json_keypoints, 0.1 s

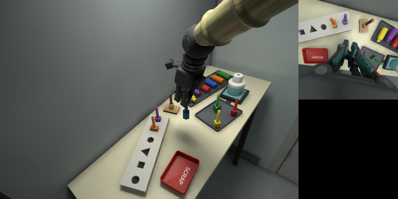R 812 -259 982, 24 -4 -97, -15 -99 0, 10. Camera 551 170 1397, 55 -55 -63, -77 -63 -13
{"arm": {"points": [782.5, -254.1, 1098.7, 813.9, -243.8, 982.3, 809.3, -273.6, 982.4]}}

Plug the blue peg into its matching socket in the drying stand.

{"arm": {"points": [811.3, -213.9, 1086.7, 843.0, -209.1, 970.6, 839.1, -228.9, 970.4]}}
